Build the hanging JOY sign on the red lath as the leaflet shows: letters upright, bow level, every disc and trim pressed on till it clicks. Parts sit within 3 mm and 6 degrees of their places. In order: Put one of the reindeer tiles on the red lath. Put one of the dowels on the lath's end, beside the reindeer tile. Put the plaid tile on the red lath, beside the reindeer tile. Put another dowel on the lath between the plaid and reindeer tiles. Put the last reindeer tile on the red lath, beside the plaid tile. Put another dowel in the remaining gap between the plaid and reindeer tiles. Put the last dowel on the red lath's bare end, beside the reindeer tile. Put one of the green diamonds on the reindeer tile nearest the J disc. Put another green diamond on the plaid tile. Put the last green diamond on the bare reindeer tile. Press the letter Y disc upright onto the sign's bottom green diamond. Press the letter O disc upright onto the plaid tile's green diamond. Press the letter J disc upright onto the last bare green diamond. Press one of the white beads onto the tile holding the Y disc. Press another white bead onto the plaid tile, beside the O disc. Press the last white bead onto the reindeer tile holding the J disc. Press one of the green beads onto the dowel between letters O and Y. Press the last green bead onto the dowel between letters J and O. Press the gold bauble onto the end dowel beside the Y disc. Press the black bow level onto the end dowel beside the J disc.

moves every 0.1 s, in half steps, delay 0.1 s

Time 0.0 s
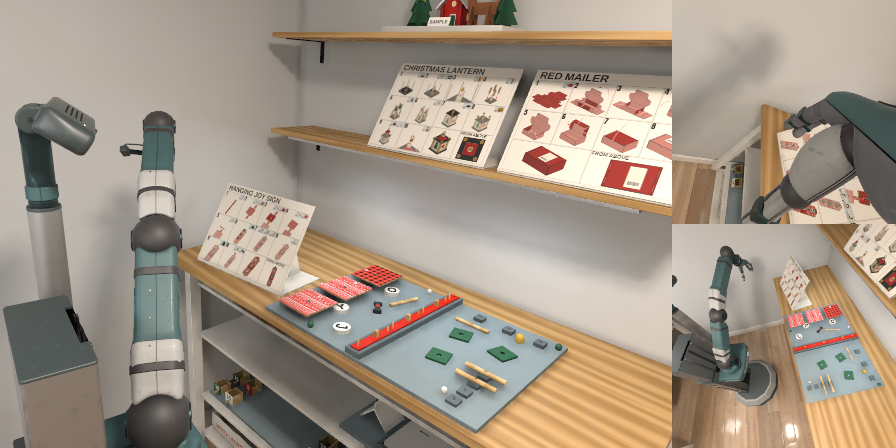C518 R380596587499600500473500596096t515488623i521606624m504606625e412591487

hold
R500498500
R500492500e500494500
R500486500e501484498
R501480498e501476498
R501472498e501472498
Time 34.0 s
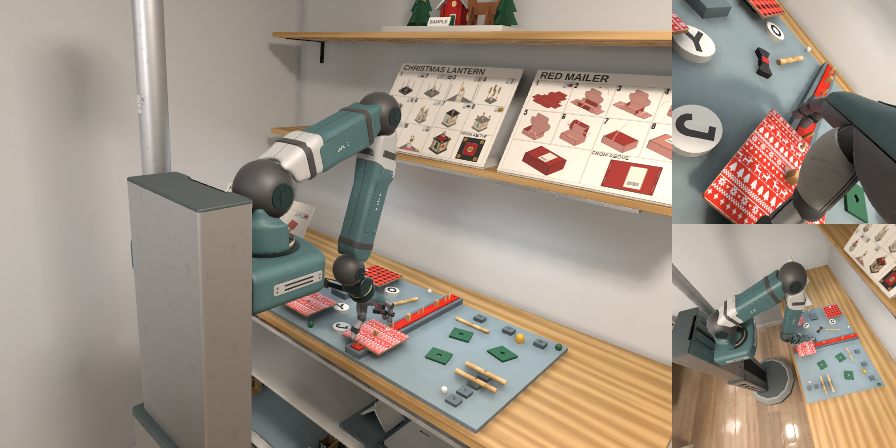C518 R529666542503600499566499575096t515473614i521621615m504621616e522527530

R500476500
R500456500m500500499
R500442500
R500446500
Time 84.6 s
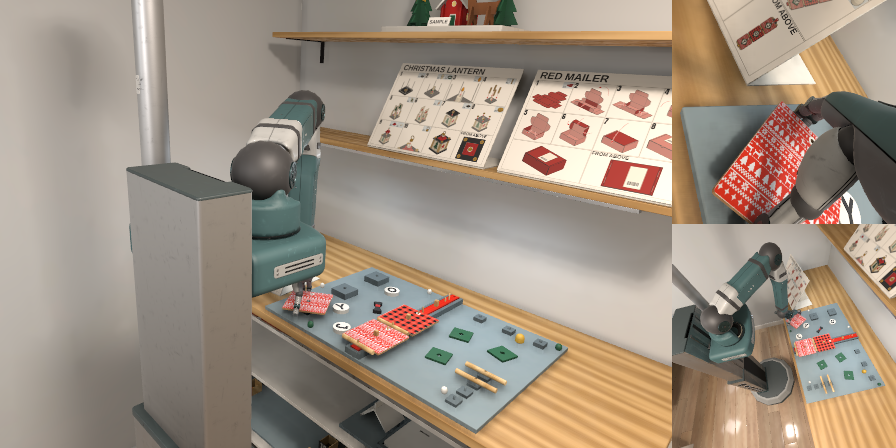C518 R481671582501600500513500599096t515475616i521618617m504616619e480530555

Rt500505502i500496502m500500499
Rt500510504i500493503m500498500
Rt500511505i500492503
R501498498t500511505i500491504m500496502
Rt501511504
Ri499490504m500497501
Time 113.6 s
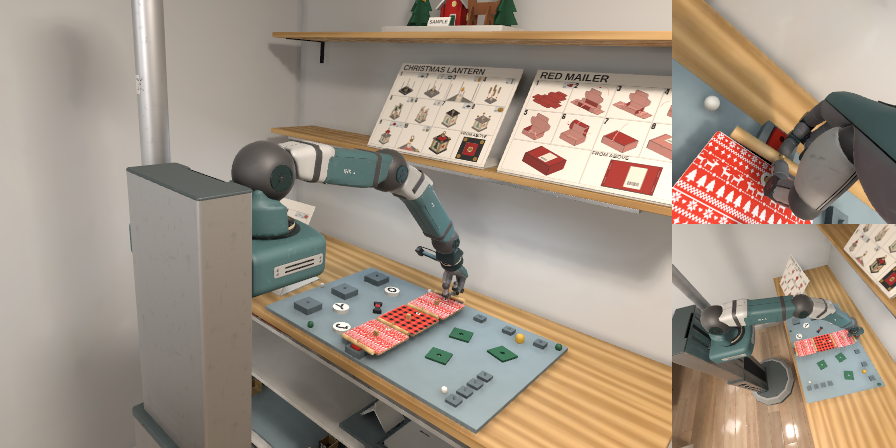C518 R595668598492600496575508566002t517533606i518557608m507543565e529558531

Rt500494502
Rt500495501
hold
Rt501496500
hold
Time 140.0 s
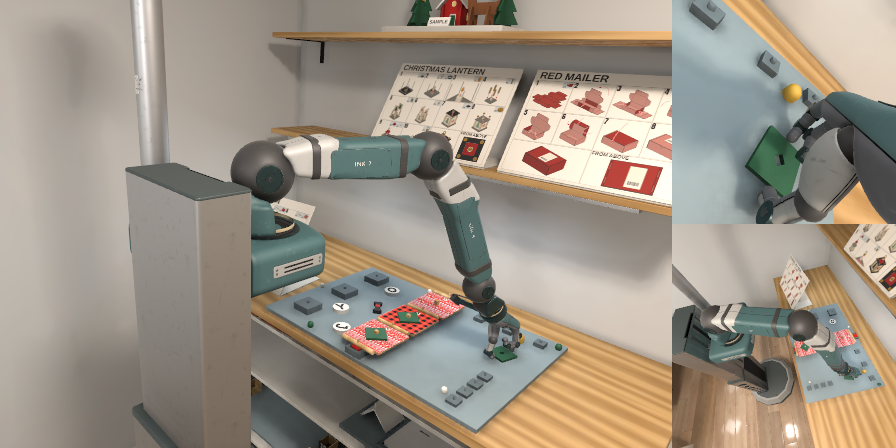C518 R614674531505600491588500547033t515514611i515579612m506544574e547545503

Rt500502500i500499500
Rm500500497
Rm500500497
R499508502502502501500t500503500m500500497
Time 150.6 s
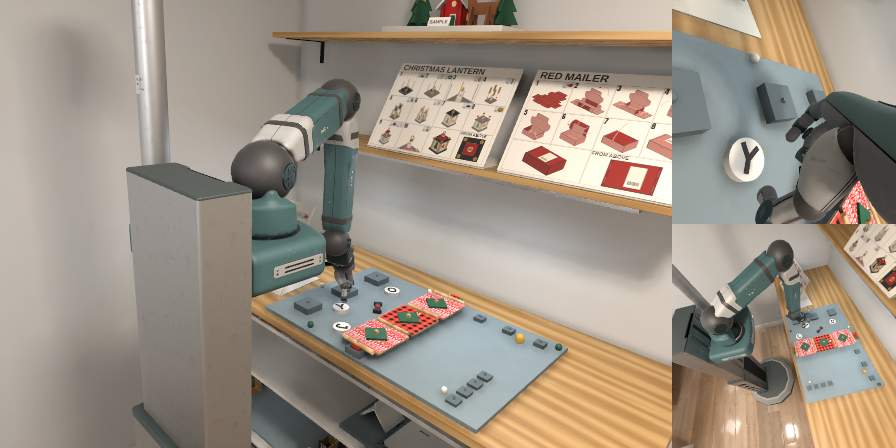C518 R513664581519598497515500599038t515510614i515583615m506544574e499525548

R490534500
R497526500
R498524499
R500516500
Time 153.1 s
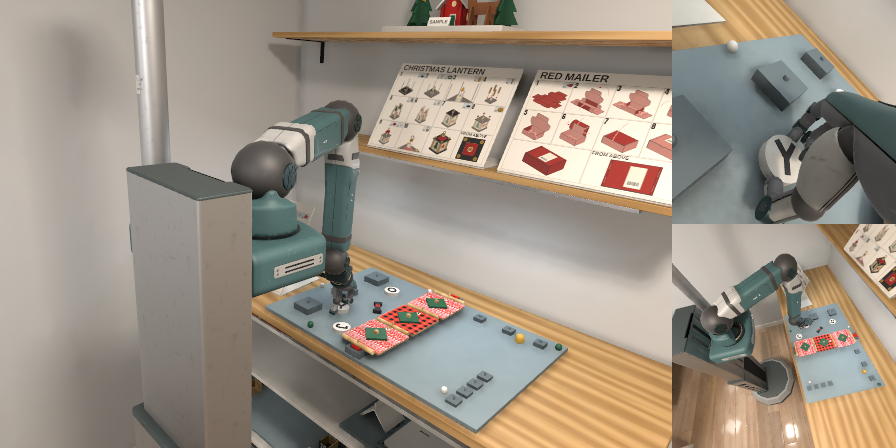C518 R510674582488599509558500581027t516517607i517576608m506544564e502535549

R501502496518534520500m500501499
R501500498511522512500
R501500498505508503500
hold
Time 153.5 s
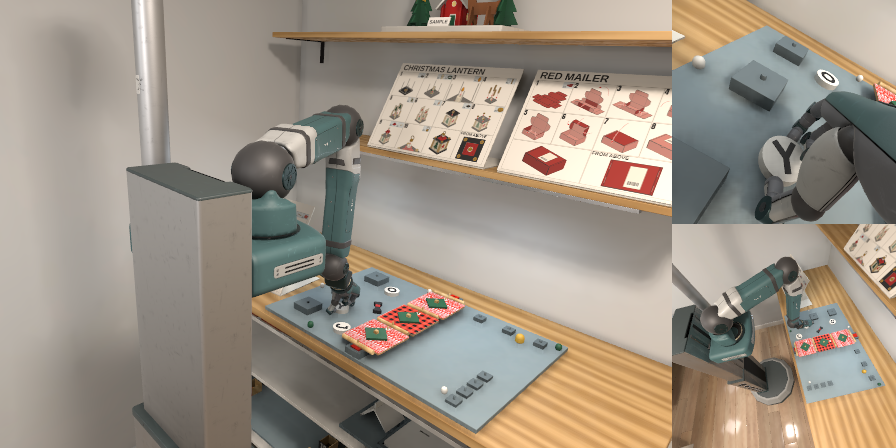C518 R510674582479595522573501569028t516517607i517576608m506545563e503537549

R500500500500500500500
R500500500
hold
Rt500503500i500496499
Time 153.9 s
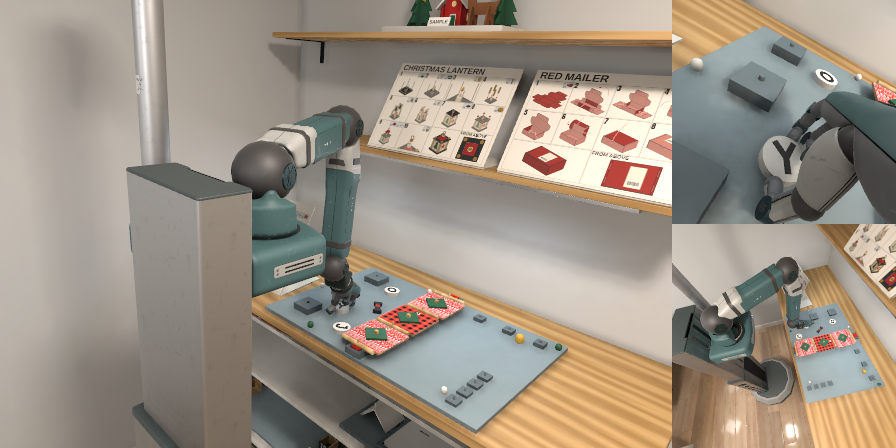C518 R510674582479595522573500569028t516517607i517576608m506545563e503537549

R500496500t500501500i500498500
R500492500t500499500i500501500
Rt500497501i500503501
Rt499495503i499505504
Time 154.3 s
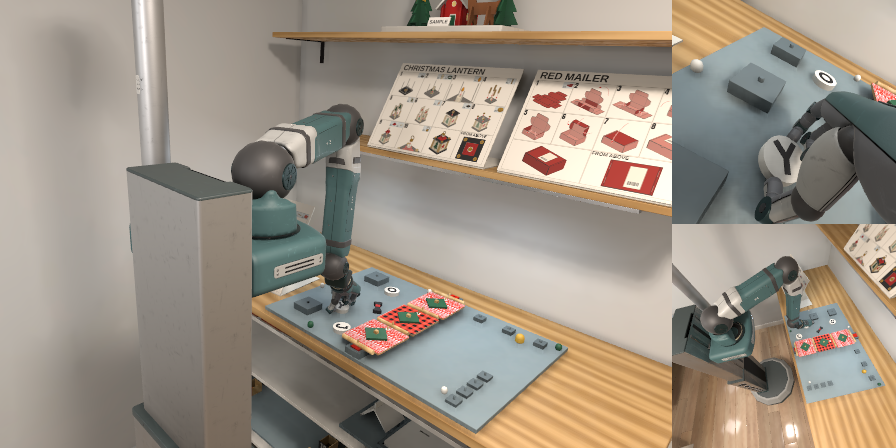C518 R510673582479595522573500569030t516516608i517578608m506545563e503536549

Rt498493507i499506508m500499505
Rt499496505i499505506m500498507
Ri500502503m500498508
Rt499500501i500501500m500500506
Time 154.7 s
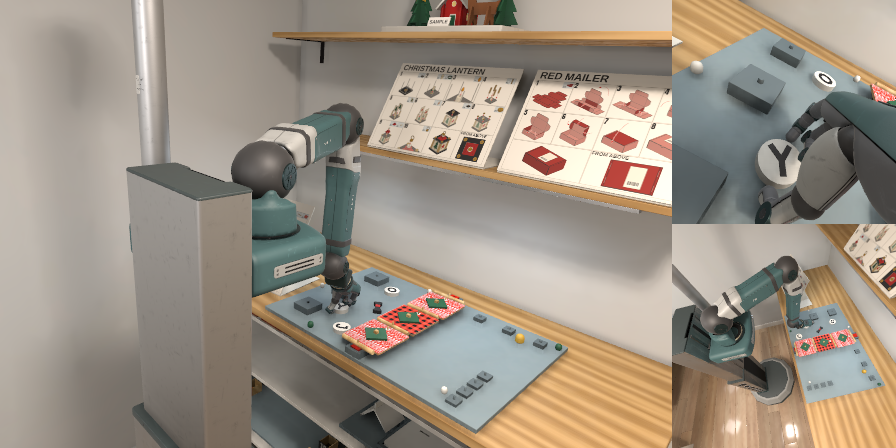C518 R510673582479595522573500569037t515511613i515583615m506543570e503536549

R500500500498498499500m500501504
R500496500491484489500t500499501
R499494502483468479500t501499501
R499494502481458475500t501499500m500500501
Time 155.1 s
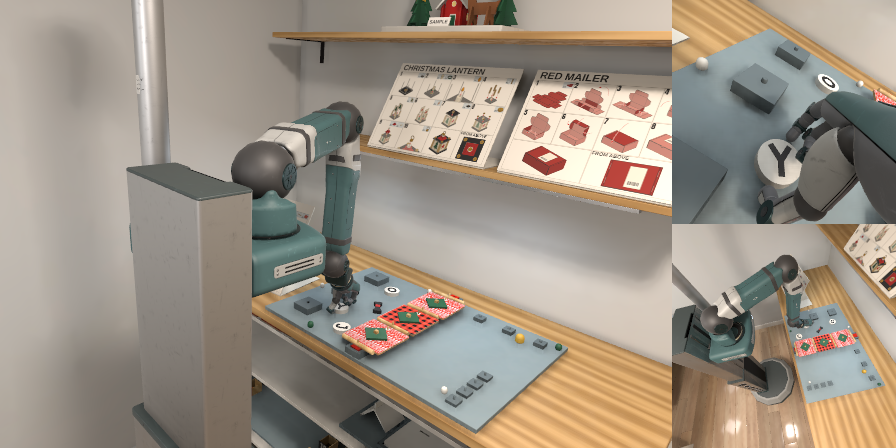C518 R510672582484598514564500576038t515510614i515584615m506544573e502534549

R498496503482456473500
R496498502485456472500
R496500502487458474500
R496500502491474484500
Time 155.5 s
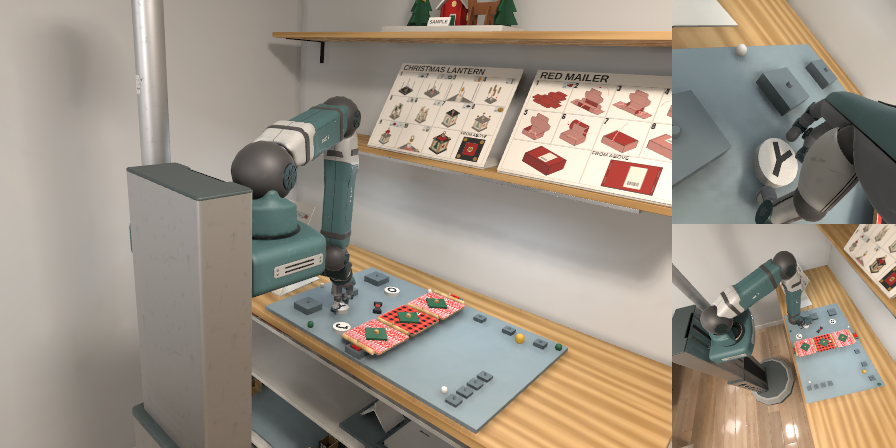C518 R510672581502600500538499593038t515510614i515584615m506543574e500532549

R499500502496490495500
hold
R500500500500500500500
Rt500504495i500494492
R500504497t501512492i501488493
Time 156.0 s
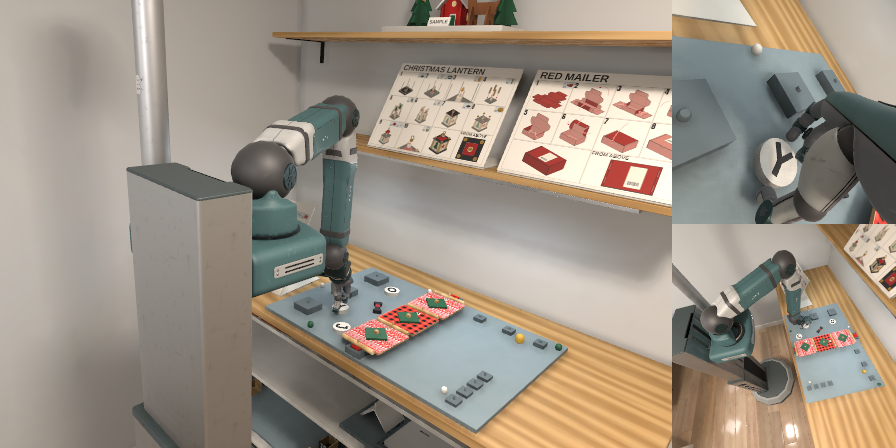C518 R510672582504600499533500594038t515510614i515583615m506543574e500531549

R500506497t501512494i501489495
R501506498t502509497i501495499
Rt500499500i500500499
Rt500501500i501498498m500500497
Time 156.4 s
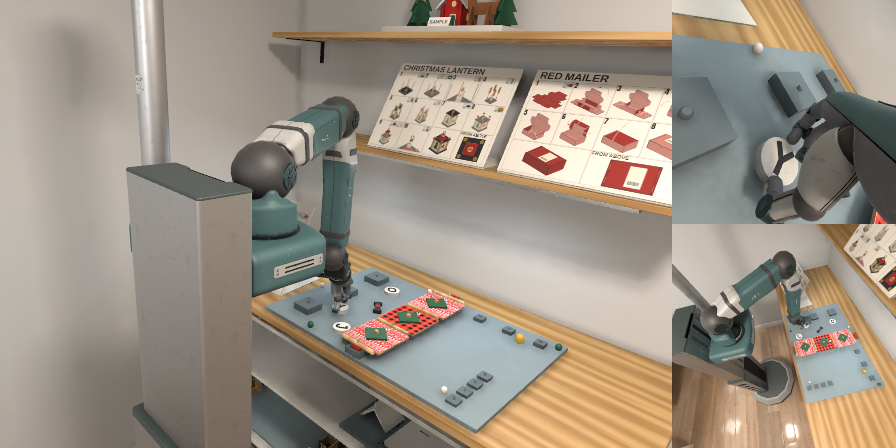C518 R510673581504600499534500594026t516518608i516575608m506543574e500532549

hold
Rt500504498i500495499m500500497
Rm500500497
Rm500500497
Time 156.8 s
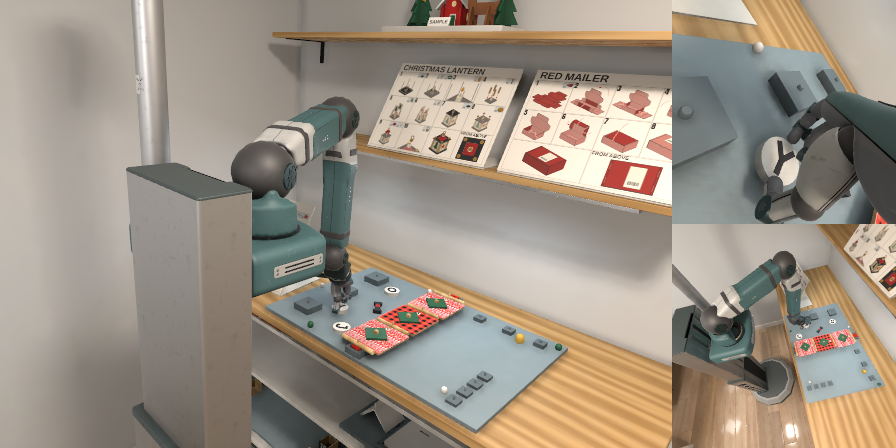C518 R510673581504600499534500594027t516518607i516575607m506544570e500532549

Ri501494499m500500497
Rt500505499m500500497
hold
R500500500t500506498i501493498m500500497
R500494500
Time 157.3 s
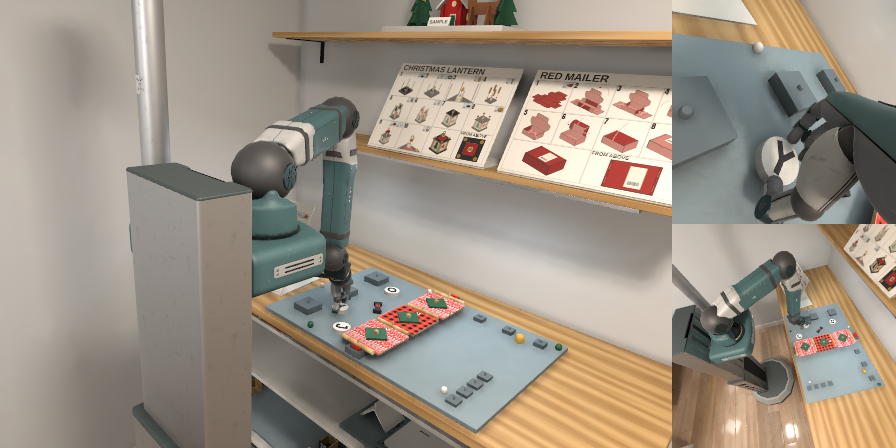C518 R510673581504600499534500594027t516518607i516575607m506544566e500532549

R500486500
R501478498m500501498
R503468495500502500500
R513452475500506500500
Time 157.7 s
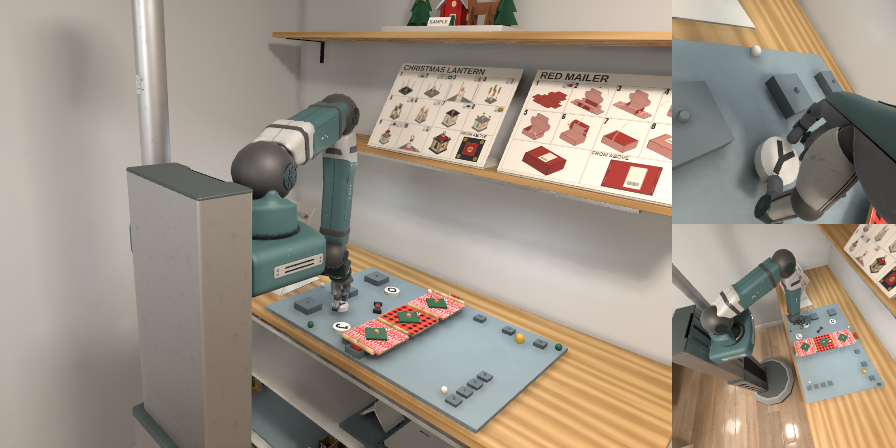C518 R510670581504600499534500594027t517518607i516575607m506544564e500528548

R527440448500512500500
R539448423500520503500
R549464405500526503500
R555480397500530503500
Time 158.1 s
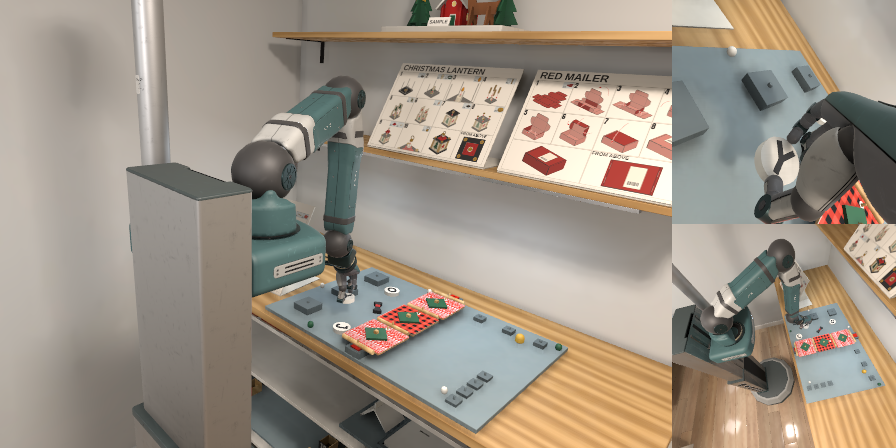C518 R516659569503600499544500590027t517518607i516575607m506545563e507518541

R555488397502532501500
R556496395502532501500
R555504397500532500500
R547518411499528502500
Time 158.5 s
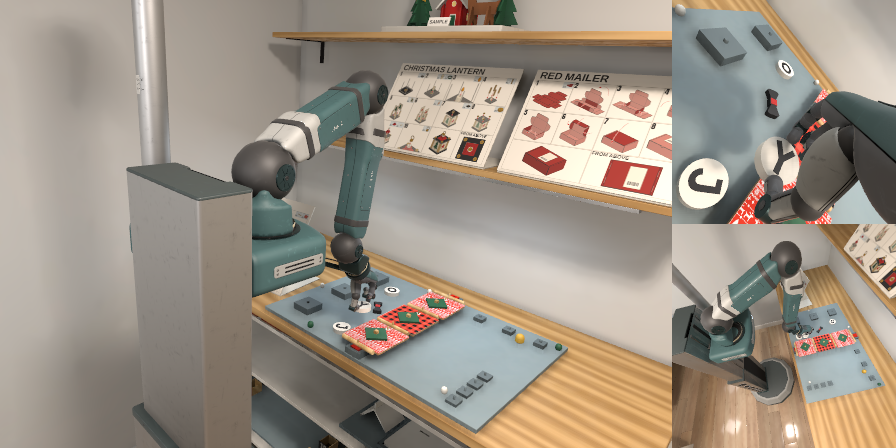C518 R527657549502600500563499578027t517518607i516575607m506545563e520517532

R537528433500522500500
R521522463500512500500
hold
hold
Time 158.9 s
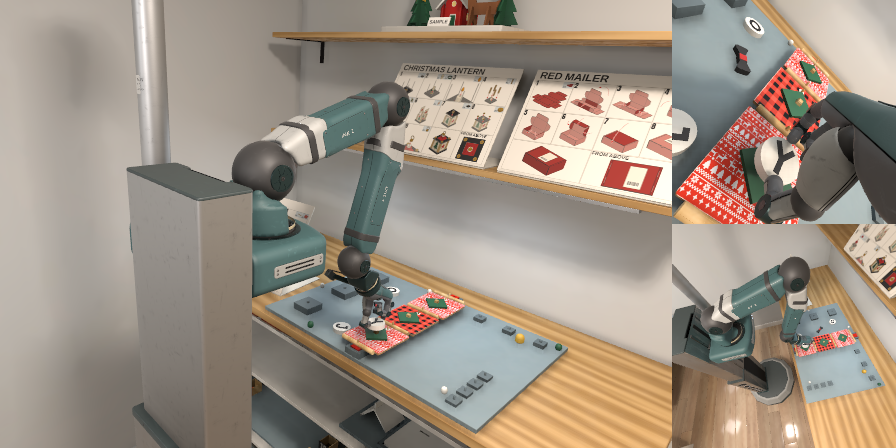C518 R532661538501600500572499569027t517518607i516575607m506545563e527522527

hold
R501500498
hold
R501500498500500500500
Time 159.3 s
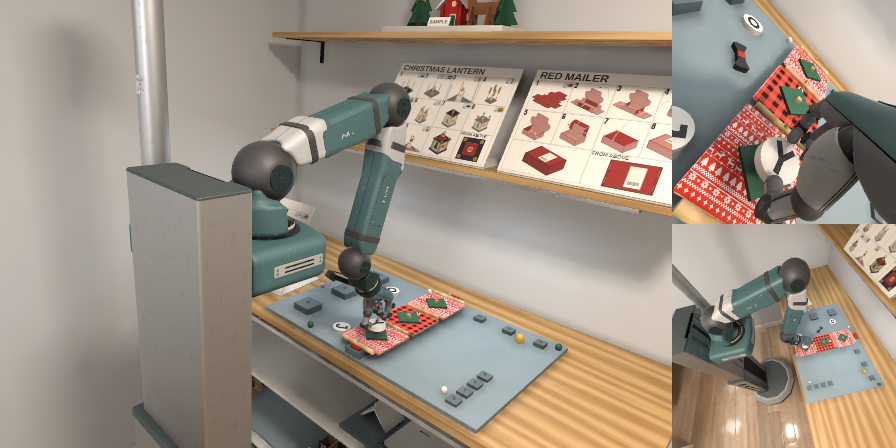C518 R533661537501600499573499569027t517518607i516575607m506545563e527522527

R501500498t499505499
R501500498
hold
hold
R500502500502502501500
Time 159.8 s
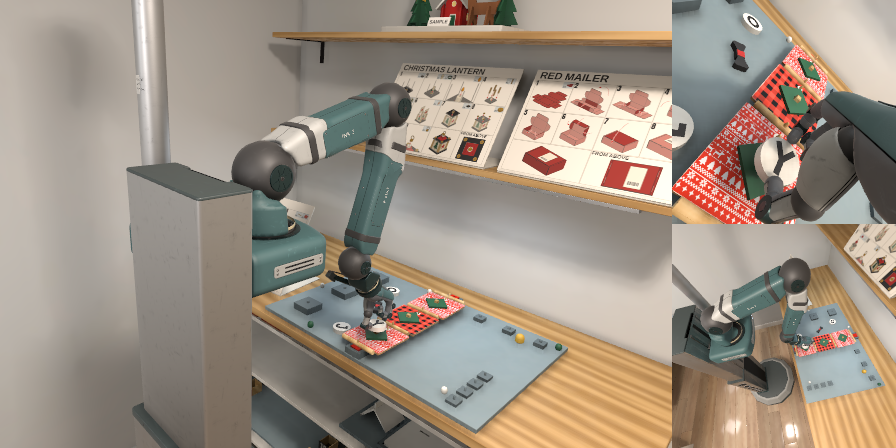C518 R533661537501600499573499569027t516518607i516575607m506545563e527522527

R500504500502504501500
R500508500
R500508500
R500508500
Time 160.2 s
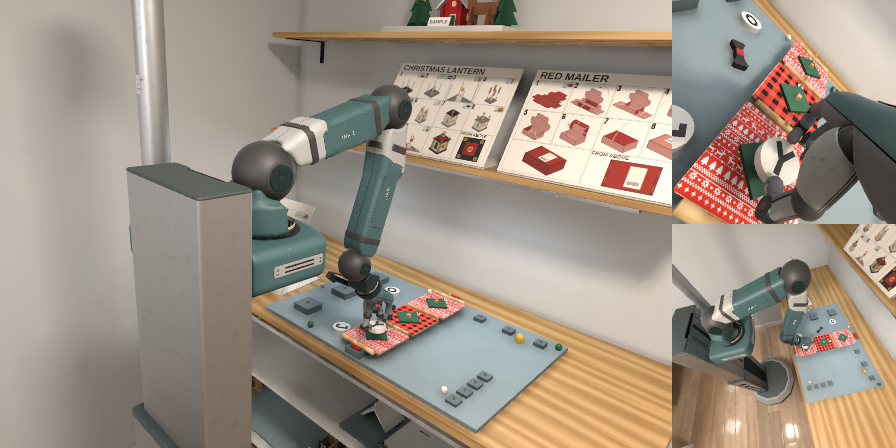C518 R533662537501600500574499568027t516518607i516575607m506545563e527524527

R500510500
R500510500
R500510500
hold
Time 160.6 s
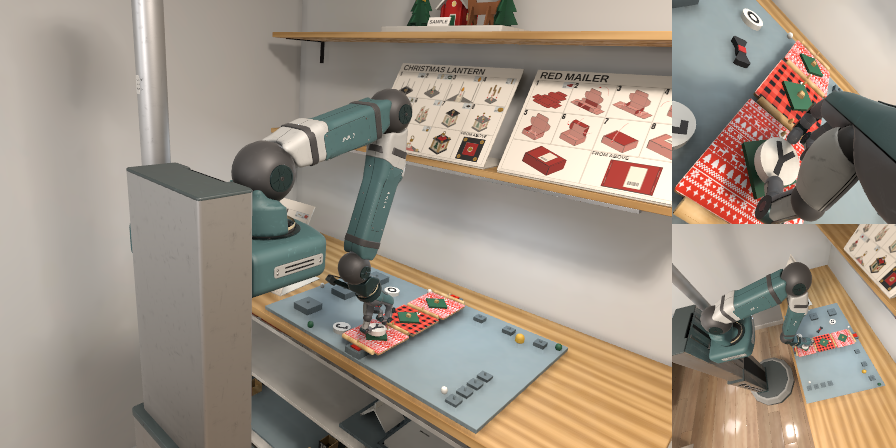C518 R533664537501600500574499568027t516518607i516575607m506545563e528526528

hold
hold
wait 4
Rt500510498i502489497
Rt501515496i503485494
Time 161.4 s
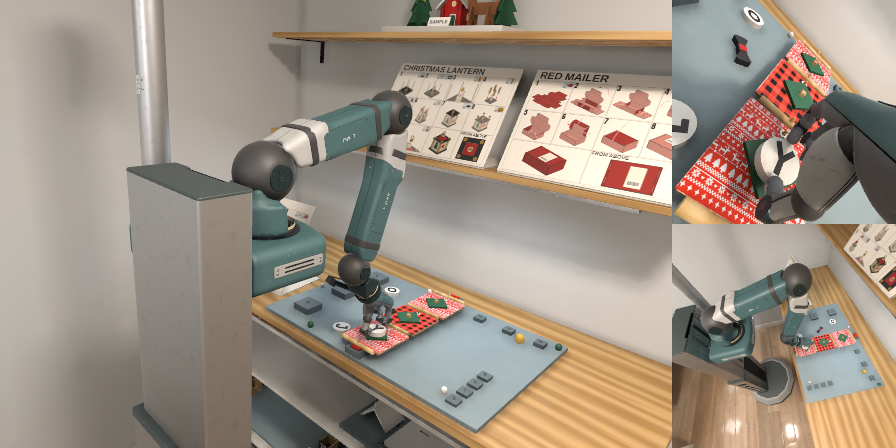C518 R533665537501600500574499568027t516518607i517575607m506545563e528526528

Ri503484494
Ri502484494
hold
hold
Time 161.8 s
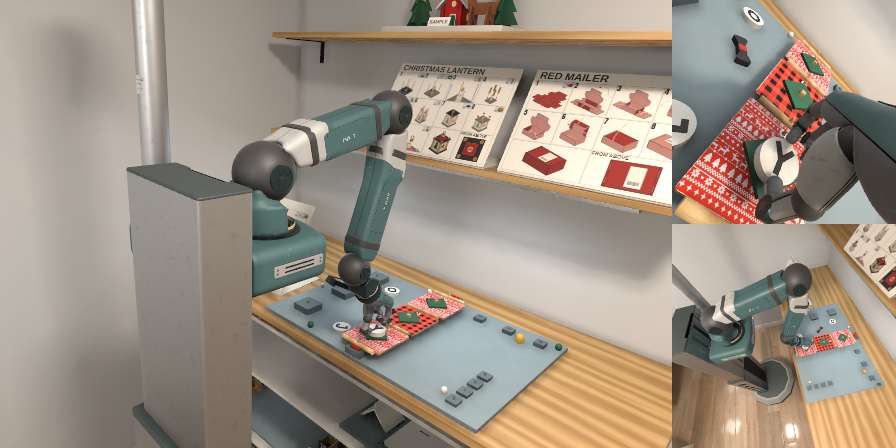C518 R533665537501600500574499568027t516518608i517575607m506545563e528526528

R500504500
R500510500
R500514500
R500518500
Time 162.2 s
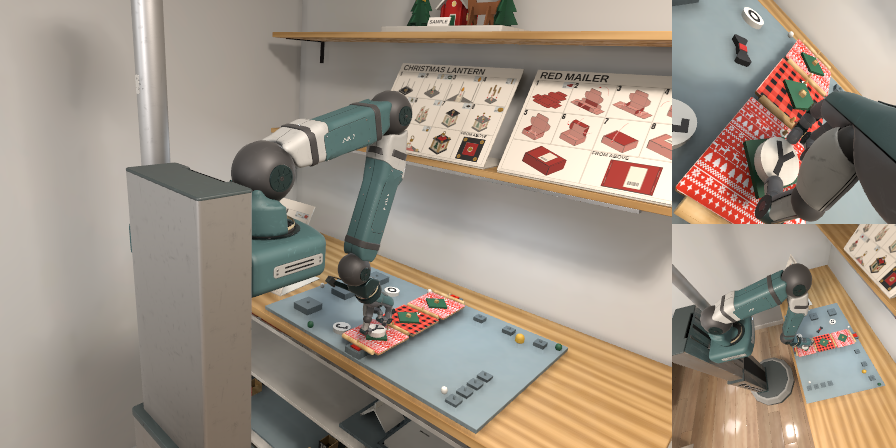C518 R533665537501600500574499568027t516518607i517575607m506545563e528526528

R500522500
R498524499
R500524500
R500524500499500502500
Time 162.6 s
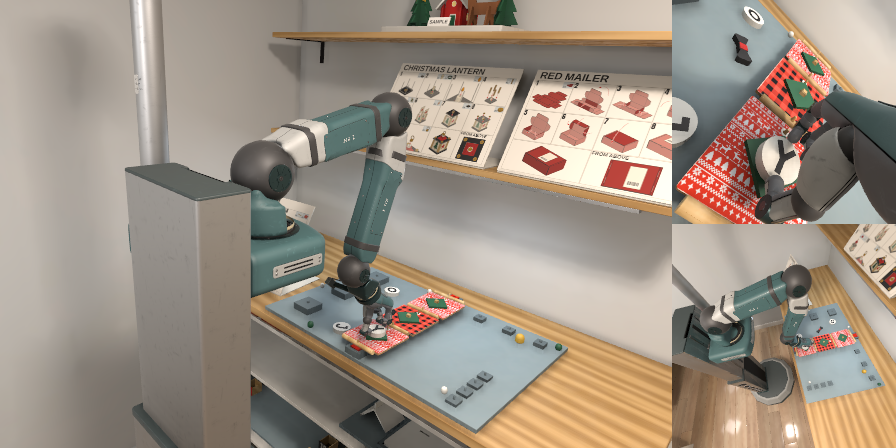C518 R533665537501600501574499568027t516518606i517576606m506545563e528527528

hold
hold
R500514500
R500504500
R500496500
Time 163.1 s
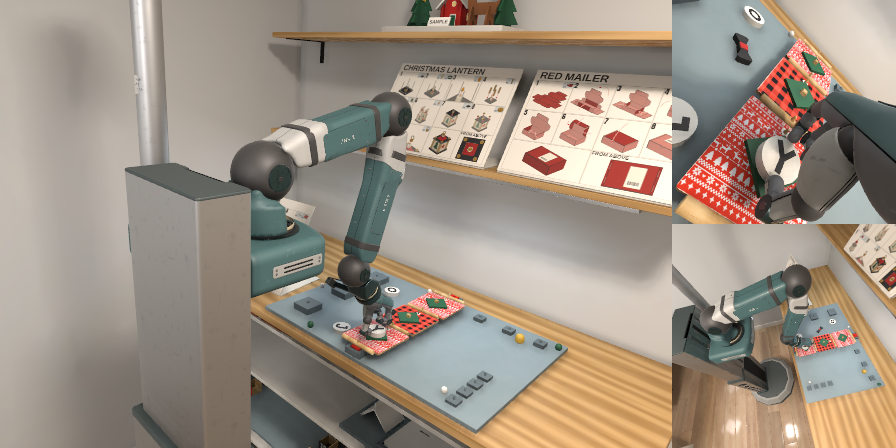C518 R533665537501600500574499568027t516518607i517576606m506545563e528527528

R498490499
R498490499
Rt501516495
hold
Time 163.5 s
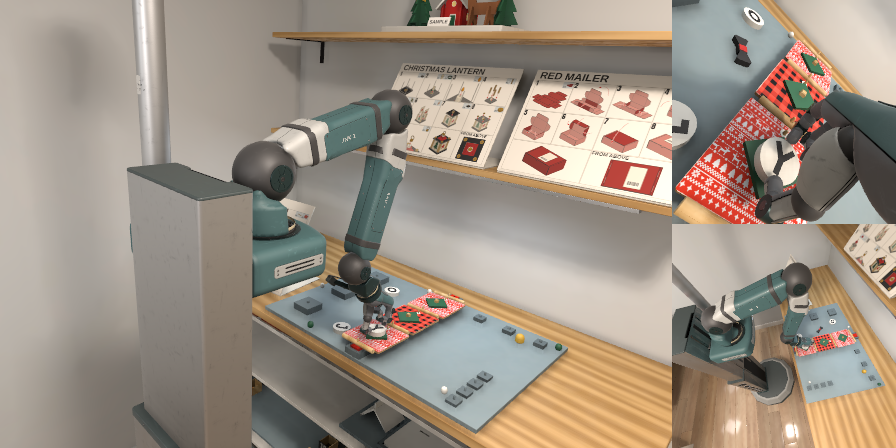C518 R533664537500600500574500568027t516518608i517575608m506545563e528525528

hold
Rt500508498i501492498
Rt500499500i500499500
Rt500498501i500502500
Rt499495503i499504501
Rt499493506i499508507m500499503
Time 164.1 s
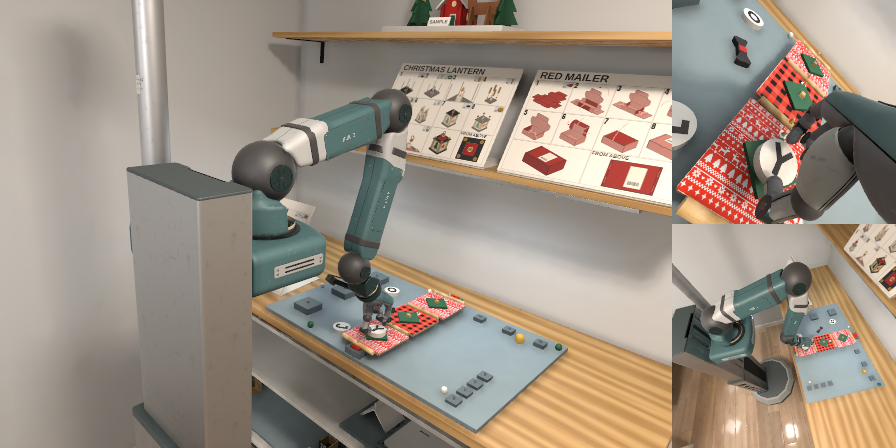C518 R533664537500600500574500568029t516516609i516577608m506545563e528525528

Rm500500506
Rm500499507
Rt500499501m500500506
Rm500500505
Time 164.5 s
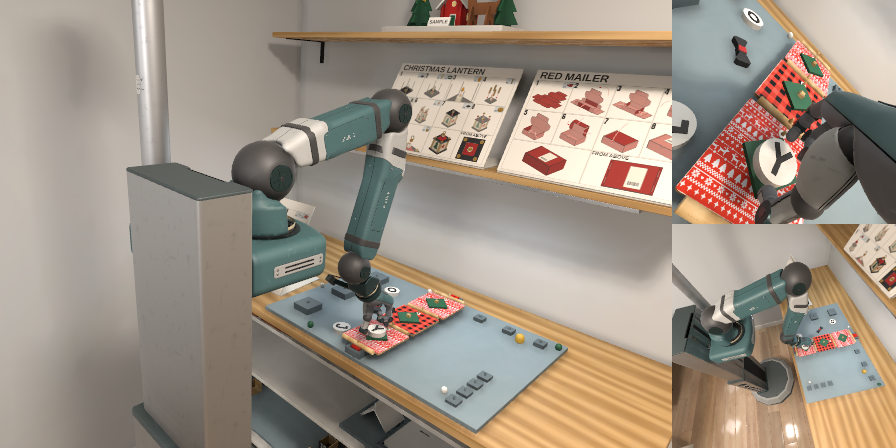C518 R533664537500600500574500568038t515511614i515584615m506543570e528525528

hold
Rm500500502
hold
Rm500500501
R500486503
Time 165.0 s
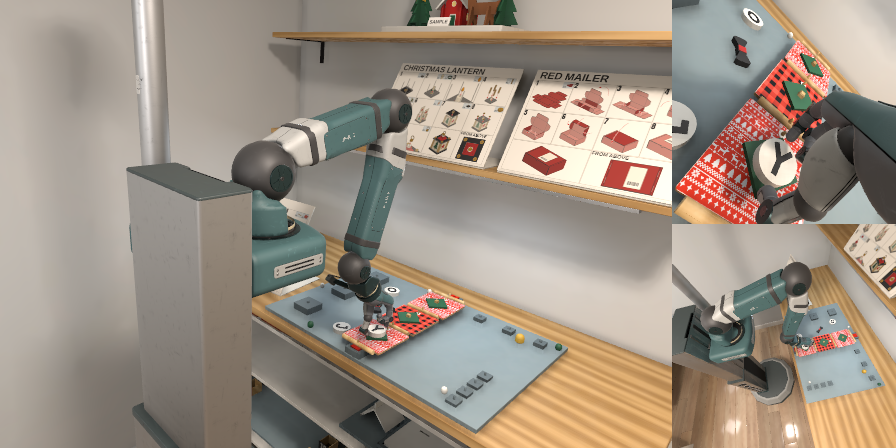C518 R533664537500600500574500568038t515511614i515584615m506544574e528525528

R503464507
R510456534498492499500
R522468576497482498500
R531484609495476497500
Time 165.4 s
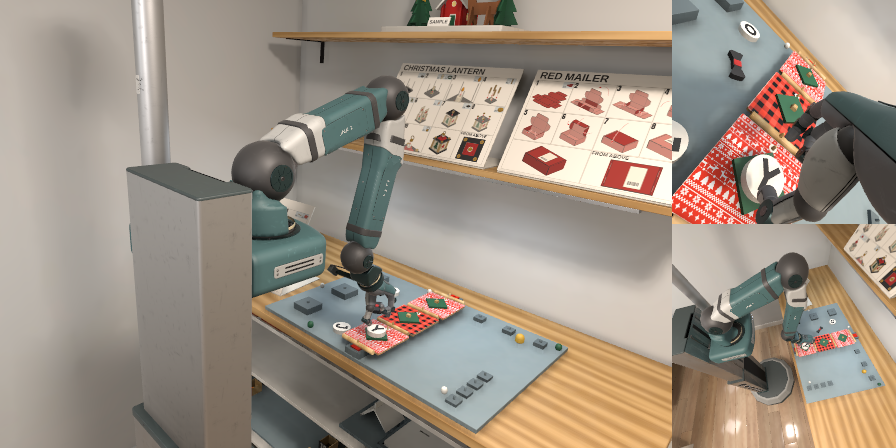C518 R535657544501600499570500572038t515511614i515584615m506544574e523517528

R535492624496476495500
R534496626496476495500
R533498623496478495500
R533500623496480495500
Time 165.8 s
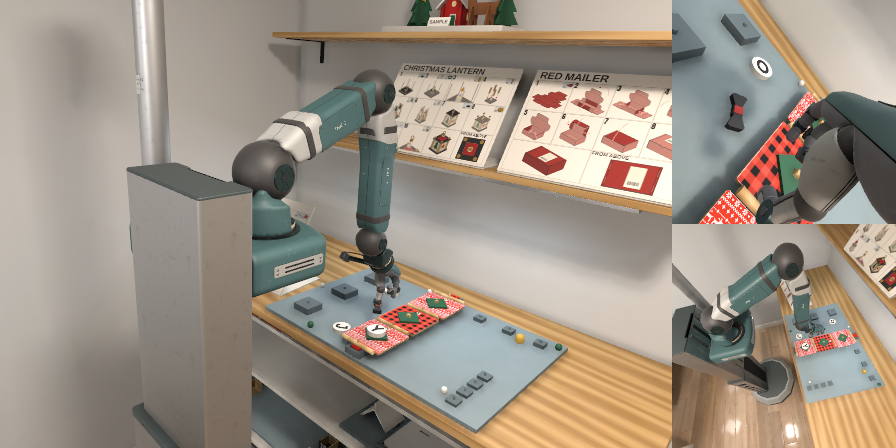C518 R543656570505600496556500583038t515511614i515584615m506544574e517516533

R533502623499482494500
R533504623499482494500
R533508623499482494500
R532516622497482493500
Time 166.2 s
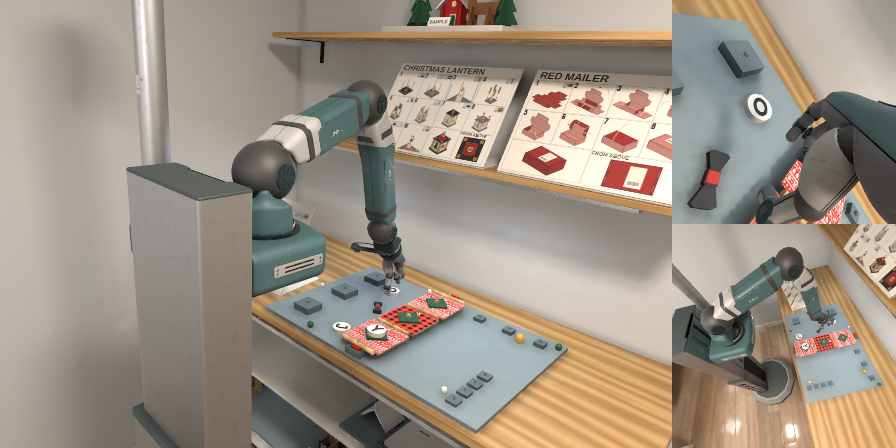C518 R550657595509599495545500589038t515511614i515584615m506544574e514524539

R531526617499484494500
R524526588501490496500
R512514545
R502504511
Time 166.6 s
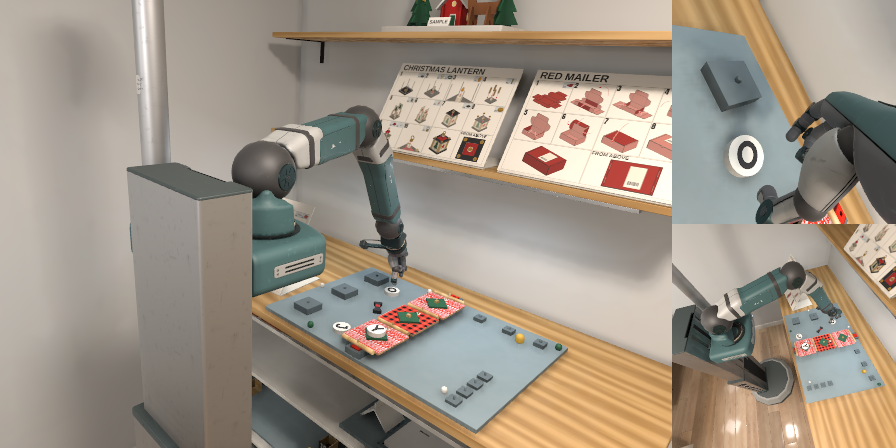C518 R555661613512599494538501593038t515511614i515584615m506544574e513537544

R498500499501500498500
hold
hold
hold
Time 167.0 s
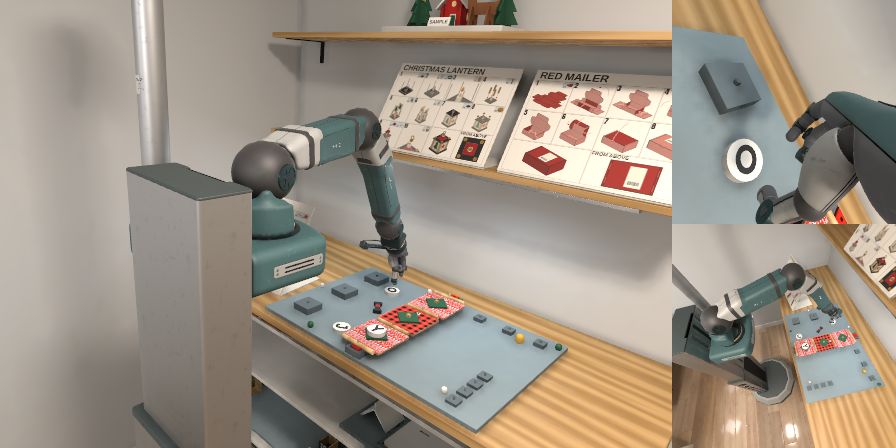C518 R555661613513599495538500593038t515511614i515584615m506544574e513537544

R487522505500498500500
R476544510500496500500
R480546508500496500500
R493534503
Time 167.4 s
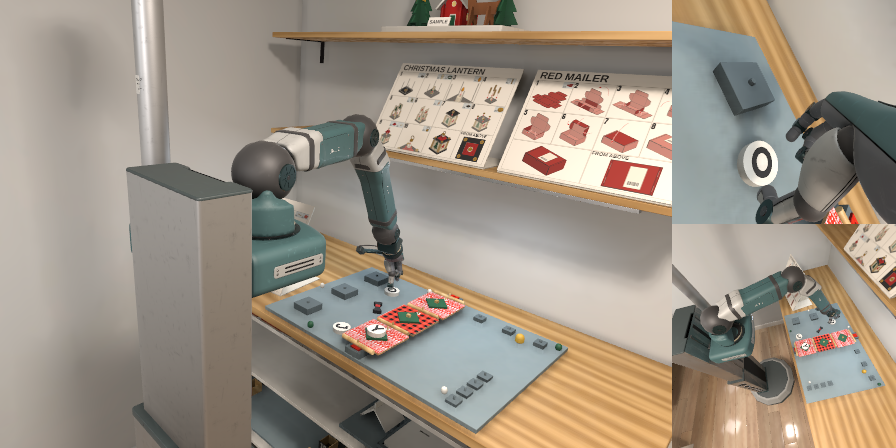C518 R552668614513599495536500593038t515511614i515584615m506544574e512543545

R498526499
R500524500
R500516500
hold
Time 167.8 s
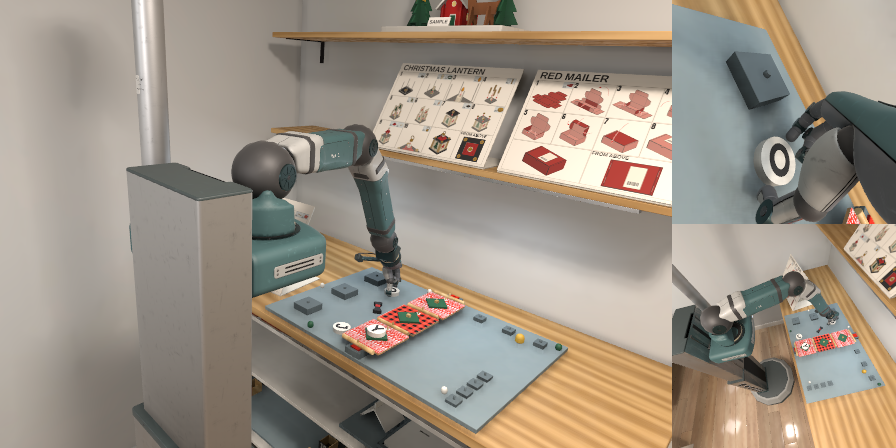C518 R552673614513599495536500593038t515511614i515584615m506544574e512548546

hold
hold
R500506500t501510493i501488493
R500510500t501511492
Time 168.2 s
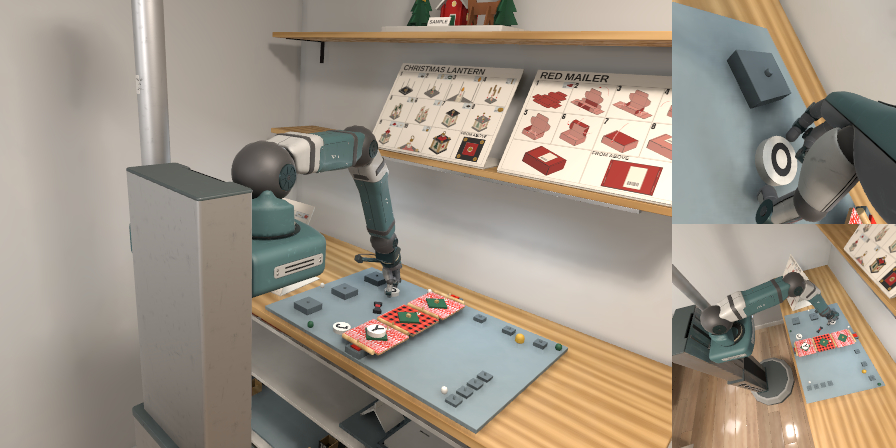C518 R552673614513599495536500593034t515513613i516580614m506544574e512548546

Rt501510494i501490494
Rt499496502i499503501
Rt499497504i500500502m500500498
Rt499501503i500497501m500500497
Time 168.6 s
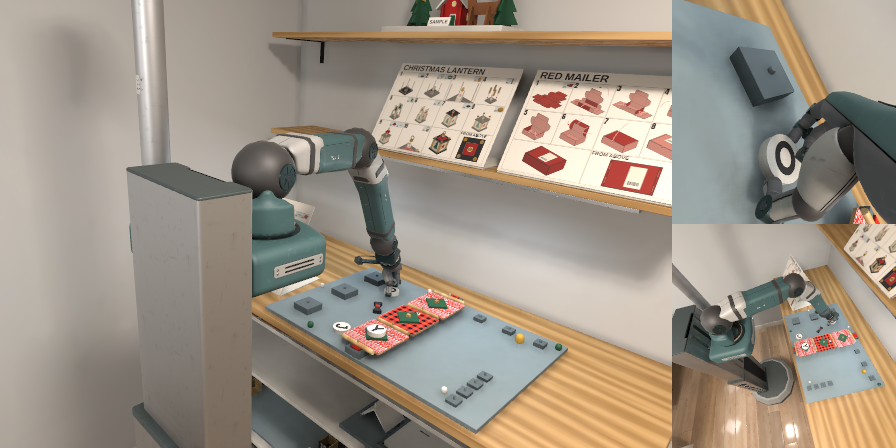C518 R552674614513599495536500593031t515515610i515578611m506544574e512549546

Rt500505499i501495498m500500497
R501502498502502501500m500500497
R501502498504514508500m500500497
R501502498507526517500m500500497
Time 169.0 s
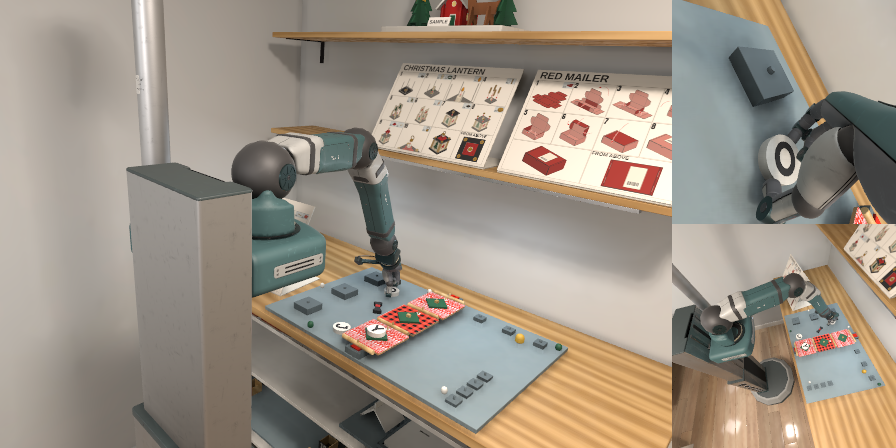C518 R552674614511599496539500592028t515517610i516576610m506544570e512549545

R503500500510532521500m500500497
R501500498512534521500m500500497
R501500498515534520500m500500497
R501500498515534520500
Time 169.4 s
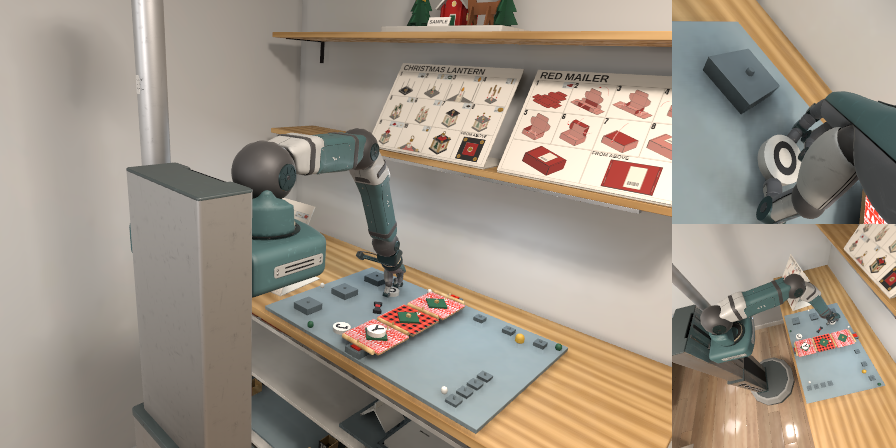C518 R551674614495600504560500580028t515517610i516576610m506544566e513549545

R501502498516534519500m500500497
R501502498519534518500
R500502497519534518500
R500502497522532518500
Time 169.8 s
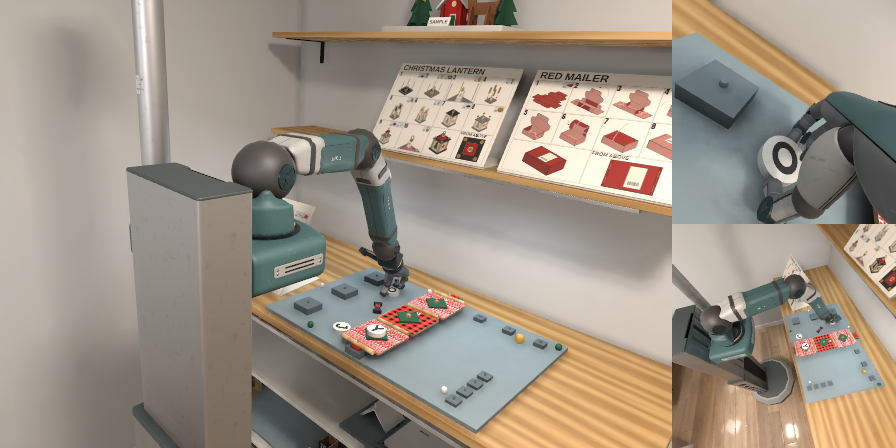C518 R551674615484597519578500563028t515517610i516576610m506544563e514549544

R500502497523532516500
R501502498524530514500
R500502500516518509500
R500502500
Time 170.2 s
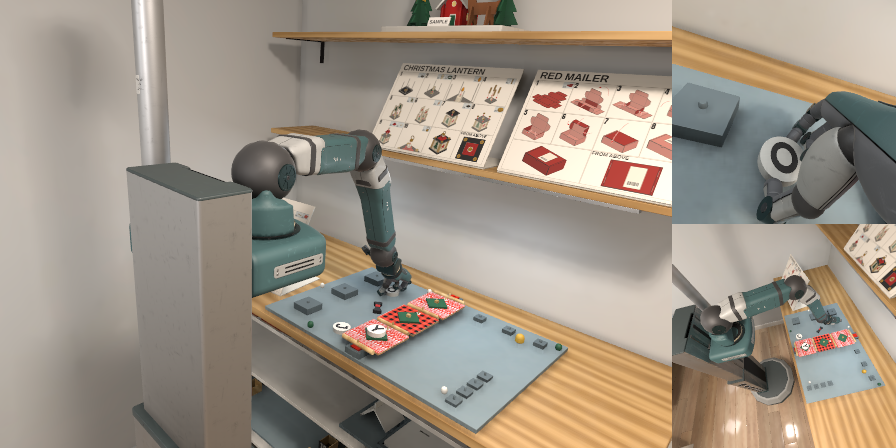C518 R551674615480591536588500547028t515517610i516576610m506544563e514550544

hold
R501502498500500500500
Rt501502500i500497499m500501500
R500498500t500501500i500499500
R500494500t500499502i500501502m500499500
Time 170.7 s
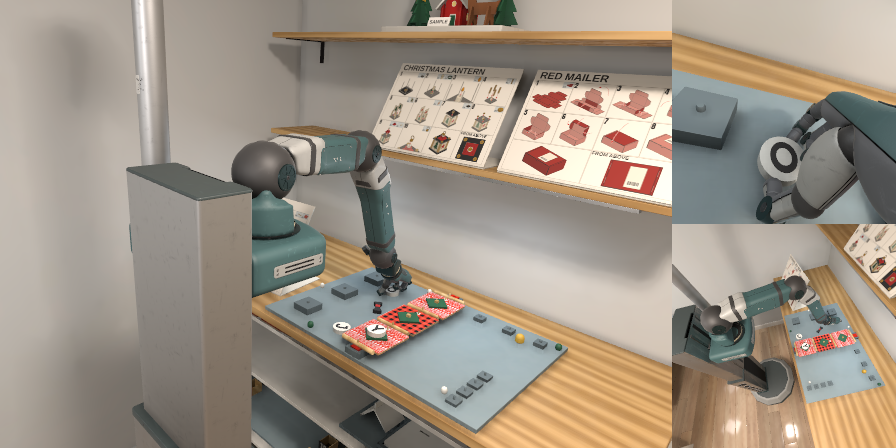C518 R551674615480591537588500547028t515517610i516576610m506544563e514550544

R500494500t499498504i500503505m500499500
Ri500502504
Rt500499503
Rt499499502
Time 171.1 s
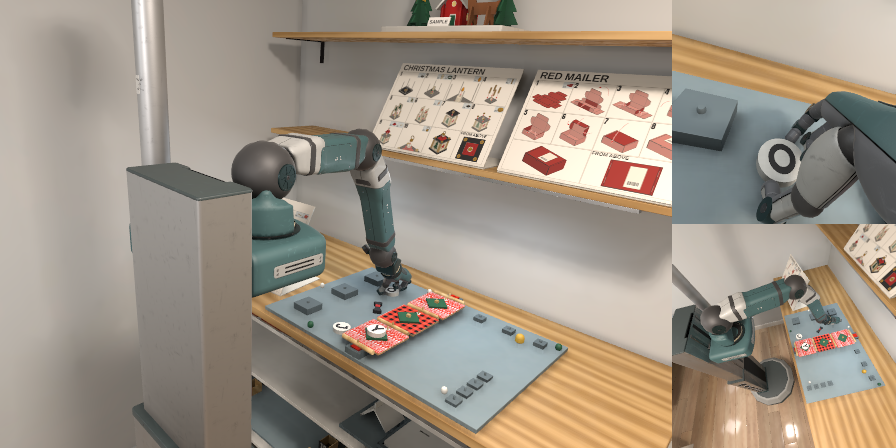C518 R551673615480591537588500547031t515516613i516579614m506544563e514549544

hold
Rt499498501
R500502500498498499500
R502498501485482490500
